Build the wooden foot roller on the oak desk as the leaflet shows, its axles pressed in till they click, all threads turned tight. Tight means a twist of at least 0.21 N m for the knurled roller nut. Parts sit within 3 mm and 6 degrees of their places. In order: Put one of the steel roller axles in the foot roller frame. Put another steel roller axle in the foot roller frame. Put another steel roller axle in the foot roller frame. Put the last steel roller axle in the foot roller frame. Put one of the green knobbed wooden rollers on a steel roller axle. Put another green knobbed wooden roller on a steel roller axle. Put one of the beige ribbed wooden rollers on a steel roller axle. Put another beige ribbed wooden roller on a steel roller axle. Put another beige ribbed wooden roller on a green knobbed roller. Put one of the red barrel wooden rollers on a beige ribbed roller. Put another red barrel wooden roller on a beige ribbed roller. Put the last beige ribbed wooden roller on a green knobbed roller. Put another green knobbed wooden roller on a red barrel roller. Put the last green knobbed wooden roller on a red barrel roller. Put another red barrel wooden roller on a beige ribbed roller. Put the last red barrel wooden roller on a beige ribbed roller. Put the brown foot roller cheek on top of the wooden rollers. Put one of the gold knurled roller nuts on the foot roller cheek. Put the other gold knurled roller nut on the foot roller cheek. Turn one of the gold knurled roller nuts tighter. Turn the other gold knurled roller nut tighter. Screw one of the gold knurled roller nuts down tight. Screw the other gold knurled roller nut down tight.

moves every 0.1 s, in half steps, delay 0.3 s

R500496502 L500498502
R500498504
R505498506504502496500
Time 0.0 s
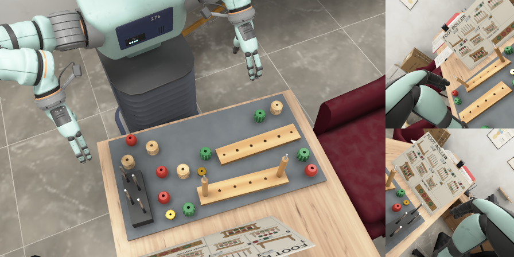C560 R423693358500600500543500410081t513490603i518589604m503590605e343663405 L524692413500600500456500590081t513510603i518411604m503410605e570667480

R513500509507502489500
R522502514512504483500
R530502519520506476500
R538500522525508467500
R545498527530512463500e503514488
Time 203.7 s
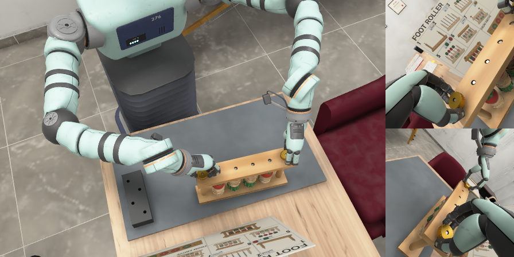C560 R494729351501600500598499521025t513520604i519557605m503558606e406697373 L552729364500600499501501600023t514479604i517439606m503446604e566684460

hold
Lm500498501
Ri499500500
hold
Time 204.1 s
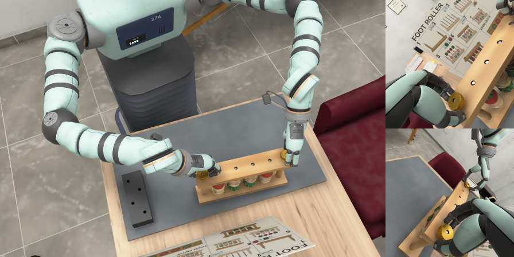C560 R494729351501600500598499521033t513517604i519562606m503562606e406697373 L552729364500600500501500600033t513483604i517437605m503439604e566684460

hold
L494496503502472500500
L490498503502442500500
R496496500 L492496501500430498500
L494494501500432498500
L496494500498458500500
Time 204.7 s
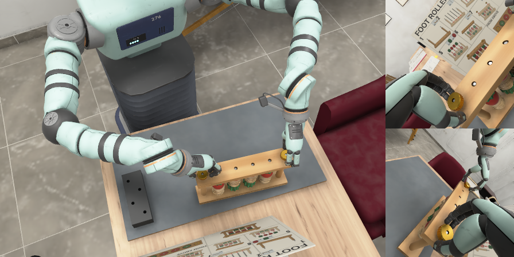C560 R494729351500600500598500521033t513516604i518562605m503562606e406697373 L552729364500600501486499599034t513484604i517437605m503438605e566683460

R498498502 L498496502498486500500
hold
Rt500503500i500497500m500496500 Lt500497500i501502500m500503500
Rt500508500i500494500m500494500 Lt500492500i501508500m500509500
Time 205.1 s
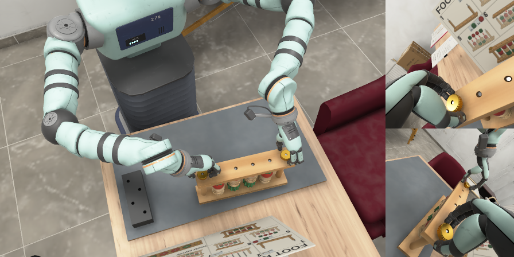C560 R494729351501600500598499521033t513516604i518562605m503562606e406697373 L551729364500600500450500586034t513484604i517437605m503438605e562678456

Rt500510500m500494500 Lt500490500i500510500m500505500
Rt500504500i500494500m500494500 Lt500496500i499500500m500506500
Rt500505499i500494499m500497499 Lt500496499i499505499m501503499
Rt501519493i499485495m500492496 Lt501482494i499514496m501507497
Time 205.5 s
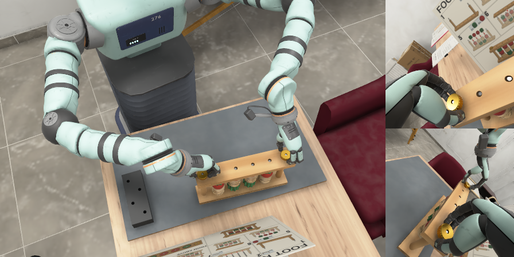C560 R494729351501600500598499521025t513521605i518558606m503558606e405698373 L551729364500600500449500586025t513479604i518441606m503443606e562678456

Rt503532486i499478491m501488495 Lt503470487i500522492m501511495
Rt504534484i499477490m501488495 L498496502t502476491i500518494m500509496
Rt503535483i499476489m501486494
hold
Ri498476490 Lt502476490
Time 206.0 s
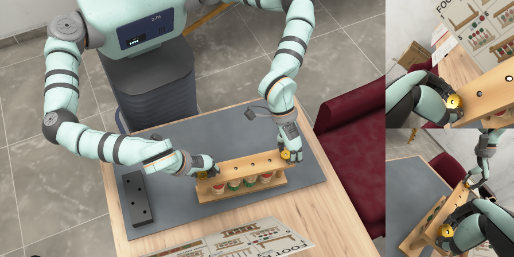C560 R494729351501600500598499521021t514523604i517556605m503556605e406698373 L551729364500600500450500586020t513476604i519443605m504444605e562678456

Ri492483493m500485494
Ri493488495m501482493 Lt503475489i498519493m501509496
Lt503474489m501510496
R498496502t502520490i499488495m501485495 L500496504500506498500t502471487i498522492m501510496
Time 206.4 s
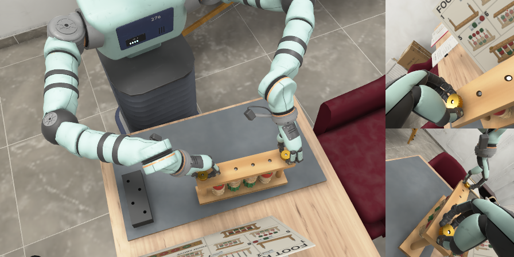C560 R494729351501600500598499521015t513525604i522547603m503558606e405698373 L551729364500600500450500586020t513476604i519443605m503445605e562678456

Rt501512495i499488495m500488496 L500496504500520498500t502468485i498524491m501511496
Rt501505499i499490496m500491497 L500496504500530500500i498524490
Rt501501501i499493498m500492498 L500496502500534500500
Rt500497502i498496499m500493498 L500496502500530500500t499468485
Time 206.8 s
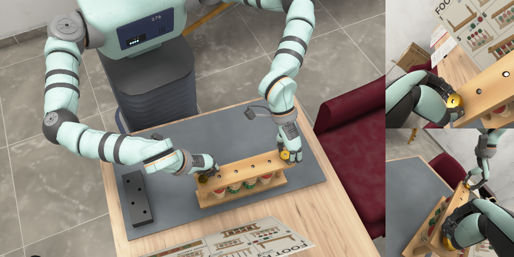C560 R495729352501600500598499521000t514543598i518546603m503552605e406698373 L551729364500600500453501588020t515476604i518442605m503445605e562678456

Rt500495502i499497499m500494498 L500496502500518500500
Rt499494502i499497499m501495498 Lt495468484i505525490
Rt499494503i500498500m501495499
Rt499493503i500499501m501496499 Lt493468485m501508496
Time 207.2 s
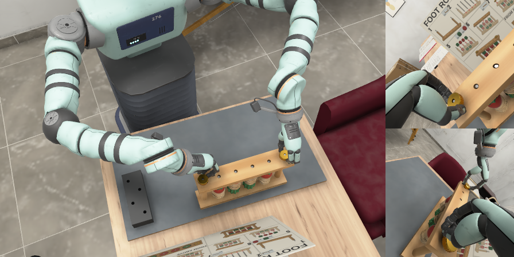C560 R495729352501600500598499521000t514540600i518547604m503552606e406697373 L551729364500600500474500597019t520476604i512443605m503447604e564681459

Rt499494502i500501501 L498496502500506500500
Rt499495501 L498496502500522500500
L498496500500530500500t492468484
L498496500500520498500
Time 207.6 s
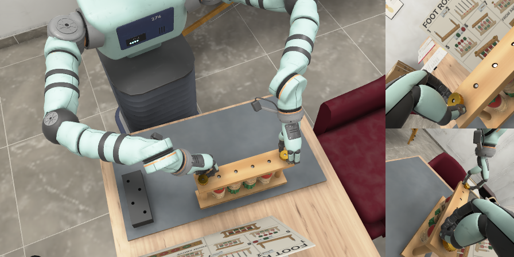C560 R494729352501600500598499521003t514534603i518546605m504553607e406697373 L551729364500600500476500597019t519476604i512443605m503447604e565681459

Rt499498501 Lt490468484i504526489
L496496502500502500500
Ri500501500 Lt489468484i502526490
Rm499495498 Lt489468484i495521492
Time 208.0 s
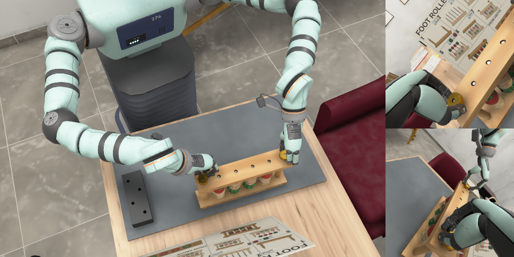C560 R494729352501600500598499521007t514531604i518547605m504553607e406697373 L551729364500600500490500599018t520476604i513442605m503448604e565683460

L500496502500504500500
Rm500495498 L502496502500516500500t491469485i502526490m501511496
L500496502500526500500
hold
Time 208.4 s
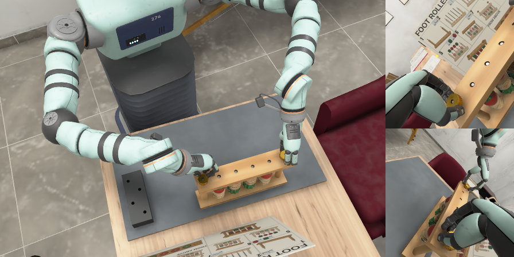C560 R494729351501600500598499521009t513530605i518548605m503554607e406697373 L551729364500600500490500600020t516476604i516442605m502445605e565683460

L498496502500506500500t499474488m502508497
Lt511487495i502510496m501507498
Lt506517509i502485507m500498502
Li502481508
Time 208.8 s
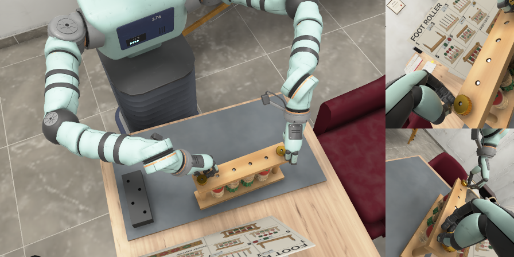C560 R494729351501600500598499521009t514528605i518548605m504551606e405698373 L551729364500600500502500600000t504456596i515460599m503451603e566685460

Rt499500499i500501500m500498499 Lt504521507i502480506m500493501
Rt499495500i500506501m500503500 Lt505520503i501485501m500489500
Rt499490500i500511501m500509500 Lt505521502i500492500
Rt499489500i500512500m500510500 Lt505520501i500496499m500494500
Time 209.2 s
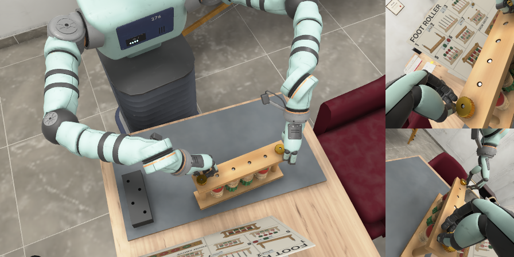C560 R494729351501600500598499521009t514528605i518548605m504551606e405698373 L551729364500600500503500600005t509466602i517448605m503449605e566685460

Rt497490499m500508499 Lt504518500
Rt497494499m500504499 Lt504515500
Rt497497500m500501500 Lt503511500
Rt498500500 Lt502506500
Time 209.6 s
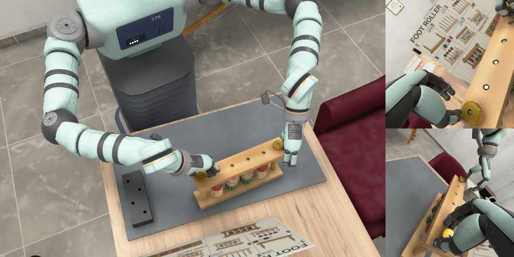C560 R494729351501600500598499521029t515518605i518559606m504560606e405698373 L551729364500600500503500600031t513482604i518438605m503438605e566685460

Rt498501500 Lt501503500
Rt499502500 Lt501500501
Rt499503500 L498496502t501498501
Rm500501500 Lt501497501
Rt500504500 Lt501496501
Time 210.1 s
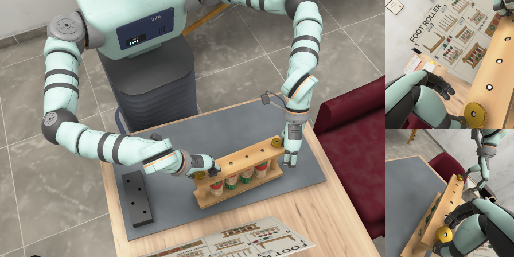C560 R494729351501600500598499521036t512513604i518562606m504561605e405697373 L551729364500600500503500600041t514492604i518438605m503438605e566685460

Rt501504500 Lt501496500
Lt502497500
Lt502497500
Rt502504500
